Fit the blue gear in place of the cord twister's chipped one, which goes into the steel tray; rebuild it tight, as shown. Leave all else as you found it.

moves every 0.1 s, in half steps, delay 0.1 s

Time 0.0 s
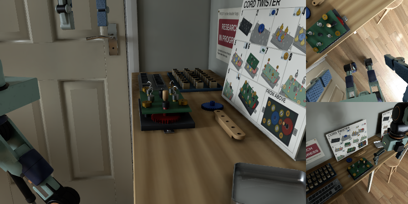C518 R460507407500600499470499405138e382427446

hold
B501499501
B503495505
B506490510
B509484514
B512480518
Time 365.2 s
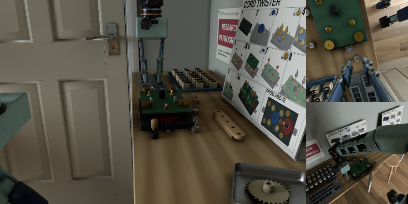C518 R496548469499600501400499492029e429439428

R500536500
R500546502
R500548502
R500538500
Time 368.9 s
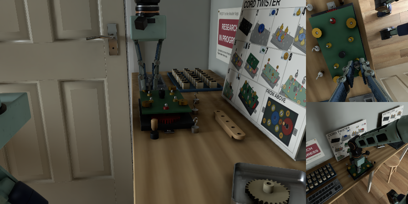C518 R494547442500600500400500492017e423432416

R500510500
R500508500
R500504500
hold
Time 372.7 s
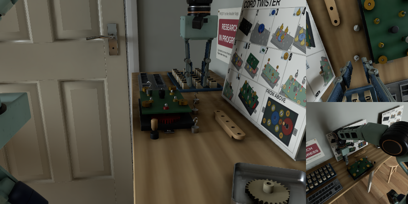C518 R529548452500600500400500493029e449451427

hold
R500518500
R500536498
R500548498
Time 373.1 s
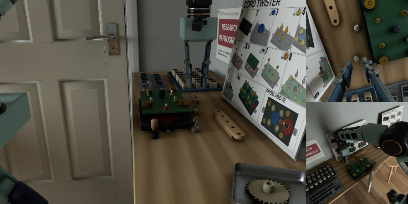C518 R529551452500600500400500493029e449452427

R500546498
R500540500
R500526500
R500516500
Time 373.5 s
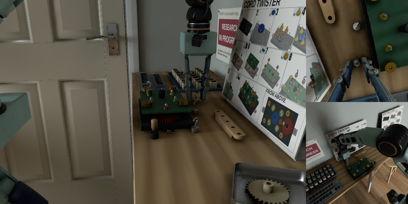C518 R529560452500600501400500493029e452454428

R500506500
hold
R500500500500500500470
hold
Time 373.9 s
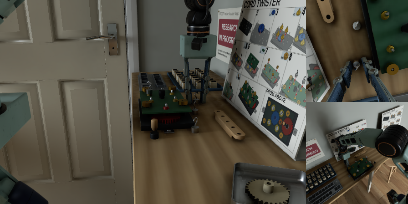C518 R529561452500600501400500492029e452455428

hold
hold
hold
hold
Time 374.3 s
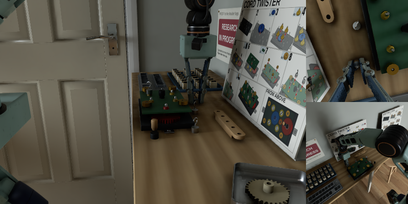C518 R529561452500600501400500493017e452455428

R500496500
R500478500
R500456500
R498440498
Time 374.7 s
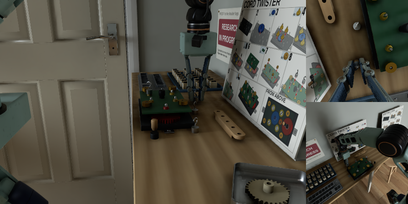C518 R529558452500600501400500493017e452454428

R496434498
R485442493
R471454487
R448472479
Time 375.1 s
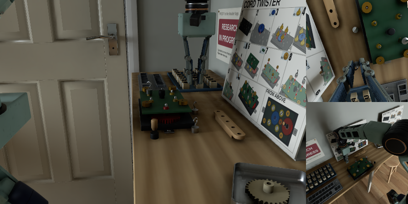C518 R527545451500600501400500493017e447449426

R435488472
R435498472
R445504475
R464514484
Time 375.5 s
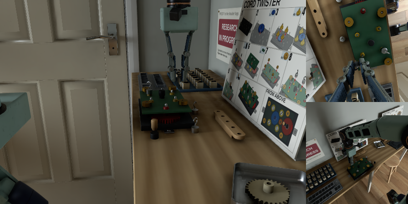C518 R513542445501600501400501493017e436440421

R481522492
R494518497
hold
hold
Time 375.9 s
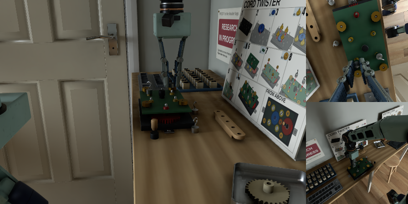C518 R510546444500600500400500492017e434438420

hold
R500502500
R500508500
R500512502
R500512502
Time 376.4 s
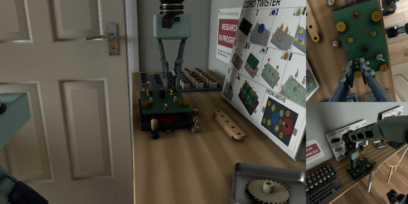C518 R510547443500600500400500492017e434438420

R500510500
R500510500
hold
hold
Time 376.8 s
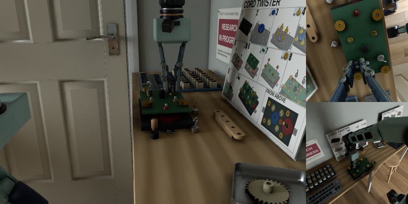C518 R510549444500600501400500492017e435439421

hold
R500508500
R500516500
R500522500
R500528500
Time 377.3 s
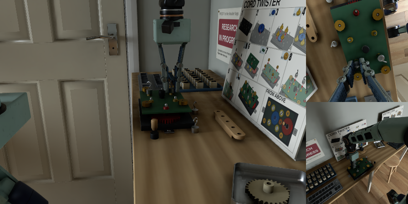C518 R510550444500600501400500492017e435439421

R500528498
R500524498
R500512500
R500504500
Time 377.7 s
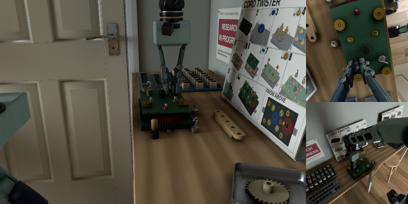C518 R510551444500600501400500492017e436439421

R500502500
hold
hold
R500502498500500500513
hold
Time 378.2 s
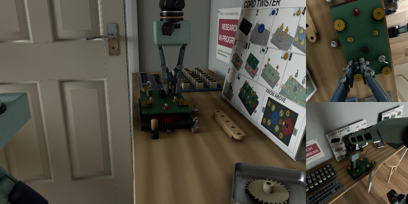C518 R510551444500600501400500492016e435439421

hold
hold
hold
hold
R500486502
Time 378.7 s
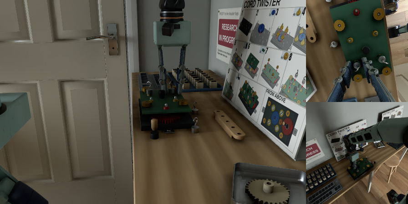C518 R510551443500600501400500492030e435439421

R500460502
R502442498500490500500
R504442496500474500500
R513458487500454500500
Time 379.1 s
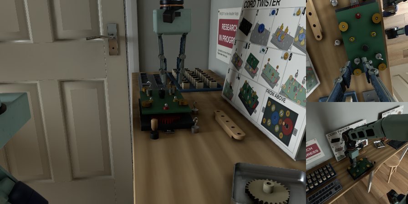C518 R510542443500600501401500487030e433438420

R529478471500432500500
R544494455500412500500
R551504451500402500500
R546514453500398500500
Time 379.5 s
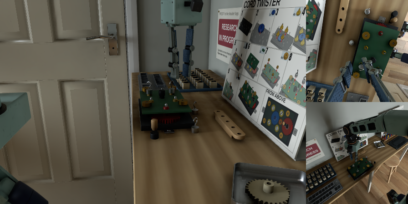C518 R519538435500600500430500429030e438439414

R538528462500394498500
R526540475500400498500
R513546489500414498500
R506538495500440498500
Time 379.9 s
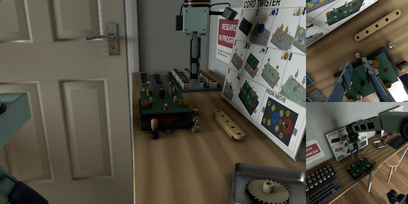C518 R524544429499600500488500401030e444442410

R502518498500472500500
hold
hold
R498518500
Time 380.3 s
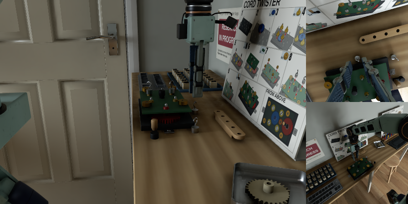C518 R525548428499600500508500400030e447444409

R498536498
R498546498
R498546498
R498538498
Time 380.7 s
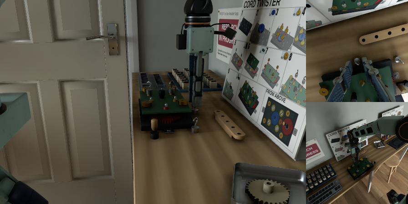C518 R524556428499600500508500400030e449445409

R498528498
R500514500
R500506500500500498470
hold
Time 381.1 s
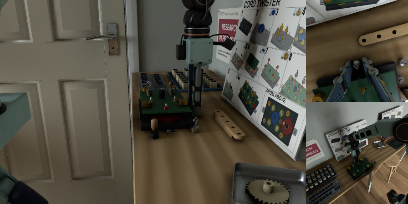C518 R524561428500600500508500400030e451447409

hold
hold
hold
hold
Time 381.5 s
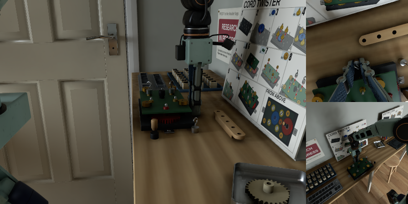C518 R524561428500600500508500400017e450447409

R500496500
R500476500
R500454500500504500500
R500442500500518502500
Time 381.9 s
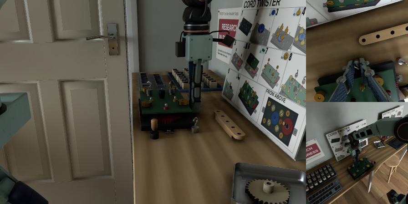C518 R524558428500600500507500400017e449446409

R498440500500538502500
R492450499500564500500
R484460500500586500500
R474472499500594502500
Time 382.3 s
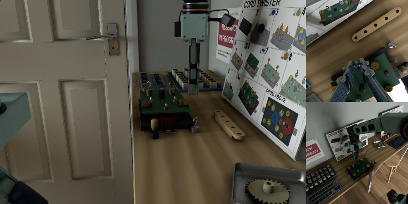C518 R523546428500600500470500405017e444442410

R466482497500596502500
R457490496500598500500
R453500497498596502500
R466514497500588502500
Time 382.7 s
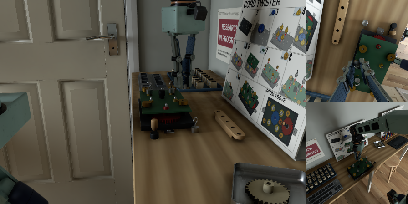C518 R515542427500600500414500449017e436438413

R482522498500576502500
R492516499500546502500
R498506500
hold
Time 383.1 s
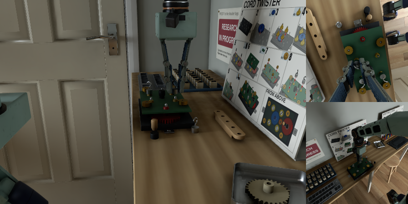C518 R511546427500600501400500492017e433436415

hold
R500502500
R500508500
R500512502
R500512502
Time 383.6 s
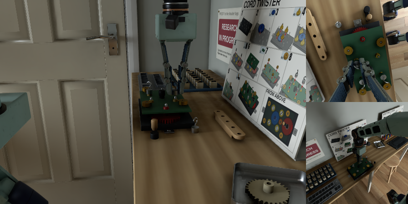C518 R511547427500600500400500492017e433437415

R500510500
R500510500
R500500500
hold
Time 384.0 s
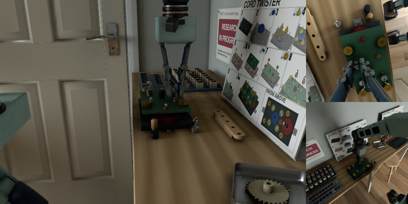C518 R511548427500600501400500492017e434437415

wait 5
R500502500
R500504500
hold
R500506500
hold
R500504500
R502504500498502500500
hold
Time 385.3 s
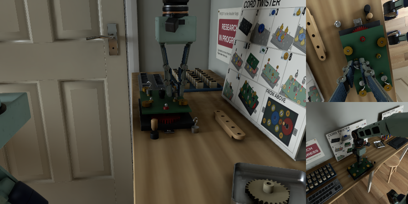C518 R511548427500600500400500492017e434437415

R498504498500500500500
hold
hold
R500504502
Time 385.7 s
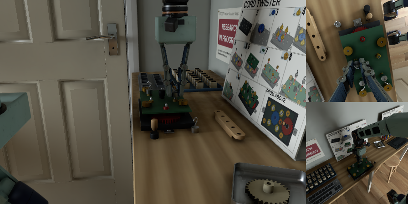C518 R511548427500600500400500492017e434437415

hold
R500504504
R502506504
R504504502
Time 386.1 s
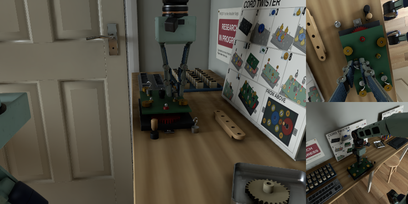C518 R511548427500600500400500492017e434437415

hold
R504504500
R500502498
hold
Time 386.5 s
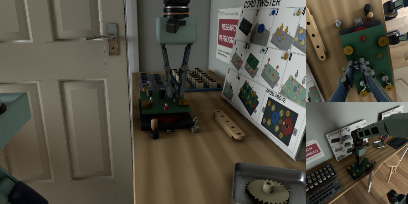C518 R511549427500600500400500492017e435437416

R498502498
R500504500
R500504500
R500504500
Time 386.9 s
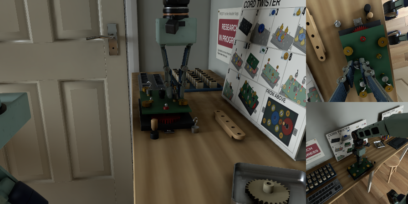C518 R511549427500600500400500492017e435437416

R500504500
R500506500
hold
R500508500
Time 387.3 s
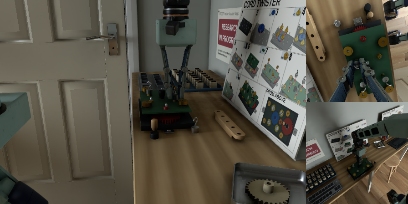C518 R511550427500600500400500492017e435438416

hold
R500506500
hold
R500504500
hold
R500500500
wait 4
R500508500
R500516500
R500524500
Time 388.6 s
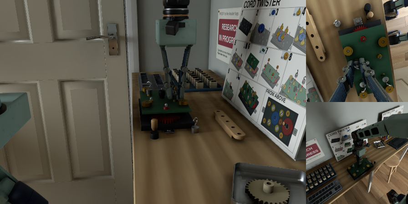C518 R511550427500600500400500492017e435438416

R500530500
hold
hold
R500512500
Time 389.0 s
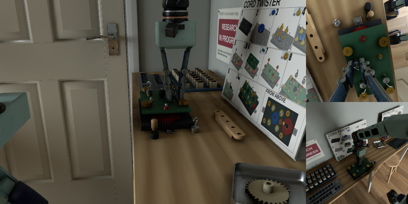C518 R511551428500600500400500492017e435438416

R500502500
hold
hold
R500500500500500500513
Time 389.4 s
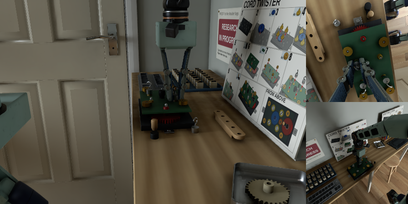C518 R511551428500600500400500492016e435438416

hold
hold
hold
R502496500
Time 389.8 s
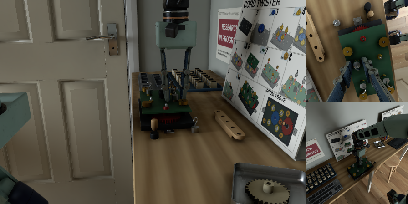C518 R511551427500600500400500492030e435438416

R502478500
R500456500
R500444498
R501448494
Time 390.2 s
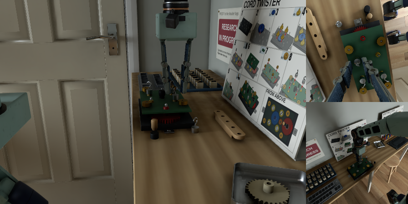C518 R511544427500600500400500492030e433437415

R506464479
R512484461
R520496440
R524500421
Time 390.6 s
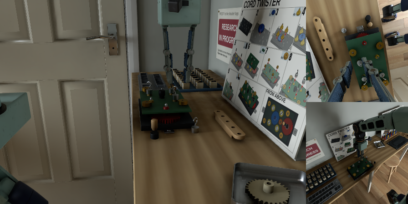C518 R513538421500600500400500492030e431435413

R527502411
R526508417
R519522434
R515536454500502498500
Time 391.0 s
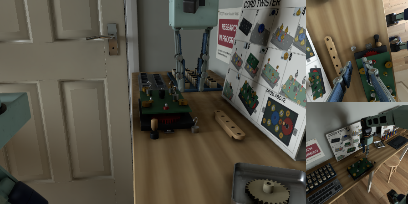C518 R518539403499600500400499492030e436437408

R510544475
R503544488
R500526496
hold
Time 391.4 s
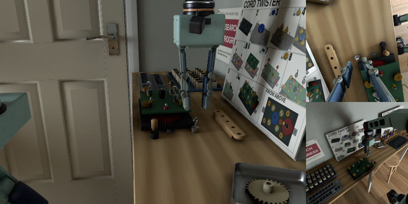C518 R520548398500600501400500493030e441440406

hold
R500500500
R500504500
R500518500
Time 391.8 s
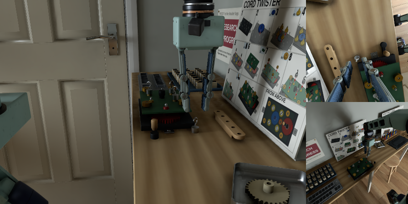C518 R520548398500600500400500493030e441440407

R500534500
R500546500
R498546500
R498538500
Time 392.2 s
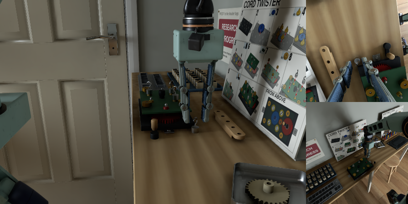C518 R520556398500600500400500493030e444442407

R500526500
R500516500
hold
hold
